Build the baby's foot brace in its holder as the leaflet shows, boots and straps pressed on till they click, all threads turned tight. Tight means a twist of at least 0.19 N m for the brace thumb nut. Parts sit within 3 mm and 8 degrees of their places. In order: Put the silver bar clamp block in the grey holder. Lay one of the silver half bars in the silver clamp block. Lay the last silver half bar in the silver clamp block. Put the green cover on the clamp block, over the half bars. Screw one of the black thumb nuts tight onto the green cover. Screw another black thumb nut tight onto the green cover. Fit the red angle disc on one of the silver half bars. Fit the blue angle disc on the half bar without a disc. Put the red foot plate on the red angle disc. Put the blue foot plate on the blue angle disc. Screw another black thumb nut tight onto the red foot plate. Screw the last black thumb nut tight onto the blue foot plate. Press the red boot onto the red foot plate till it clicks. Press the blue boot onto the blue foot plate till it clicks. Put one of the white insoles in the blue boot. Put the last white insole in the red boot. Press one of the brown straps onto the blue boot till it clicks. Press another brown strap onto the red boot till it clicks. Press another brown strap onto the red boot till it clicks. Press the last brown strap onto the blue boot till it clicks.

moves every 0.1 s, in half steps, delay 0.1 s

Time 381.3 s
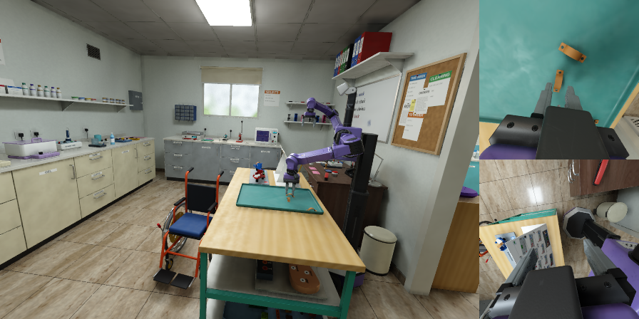C513 R664518726500600500600500492094e735486764 L587619549500600501599500485029e662534525

hold
hold
L496518502
L493534502
L494542500
L497538500
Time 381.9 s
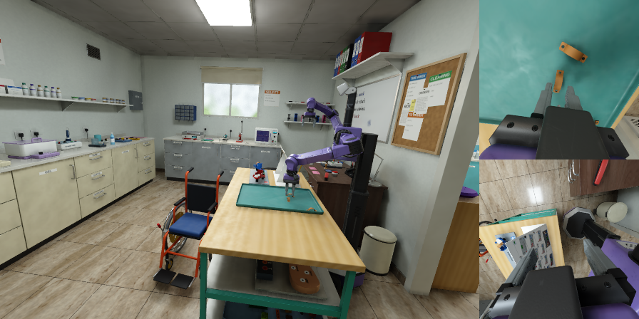C513 R664518726500600500600500492094e735486764 L586622549501600500599499485029e659534526

L499532502
L502528501
hold
L500510500
hold
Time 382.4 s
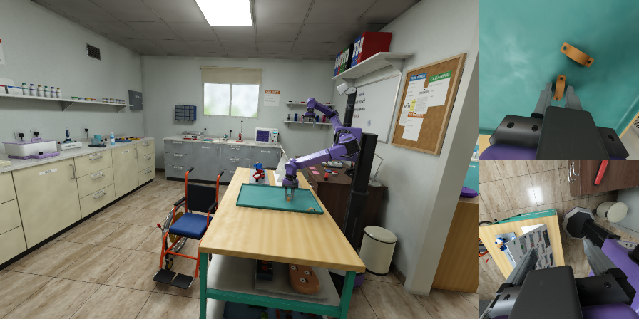C513 R664518726500600500600500492094e735486764 L586628549501600500599499485029e657534527

hold
hold
L501500498500500500472
hold
hold
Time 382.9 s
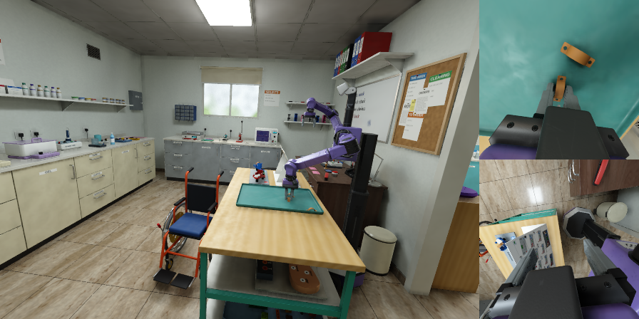C513 R664518726500600500600500492094e735486764 L586628549501600500599499485015e657534527

hold
L500498503
L495484509500498500500
L489466522500492500500
L473448550500480500500
L456438581500468500500
